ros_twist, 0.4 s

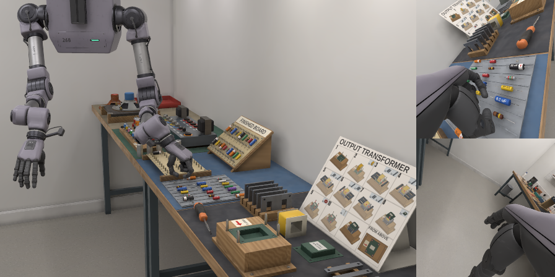R 621 -38 901, 0 -1 -100, 100 0 0, 96, tips 15 -12 123, 26 105 124, 5 106 125, -16 106 122, -40 102 103. L 446 455 851, 2 3 -100, -31 -95 -4, 9, tips 15 -29 109, 22 -64 109, 5 -43 74, -11 -40 66, -27 -38 59. Base. Camera 2275 601 1516, -96 -2 -27, -3 100 1

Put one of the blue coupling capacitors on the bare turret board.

right_twist: {linear: {x: 0.000, y: 0.000, z: 0.000}, angular: {x: 0.00, y: 0.00, z: 0.00}}
right_gripper: {position: 0.096}
right_thumb: {thumb_x: 0.000, thumb_y: 0.000, thumb_z: 0.000}
right_index: {index_x: 0.000, index_y: 0.000, index_z: 0.000}
right_middle: {middle_x: 0.000, middle_y: 0.000, middle_z: 0.000}
right_ring: {ring_x: 0.000, ring_y: 0.000, ring_z: 0.000}
right_little: {little_x: 0.000, little_y: 0.000, little_z: 0.000}
left_twist: {linear: {x: 0.005, y: 0.003, z: -0.005}, angular: {x: 0.00, y: 0.00, z: 0.00}}
left_gripper: {position: 0.009}
left_thumb: {thumb_x: 0.000, thumb_y: 0.000, thumb_z: 0.000}
left_index: {index_x: 0.000, index_y: 0.000, index_z: 0.000}
left_middle: {middle_x: 0.000, middle_y: 0.000, middle_z: 0.000}
left_ring: {ring_x: 0.000, ring_y: 0.000, ring_z: 0.000}
left_little: {little_x: 0.000, little_y: 0.000, little_z: 0.000}
cmd_vel: {linear: {x: 0.000, y: 0.000}, angular: {z: 0.000}}
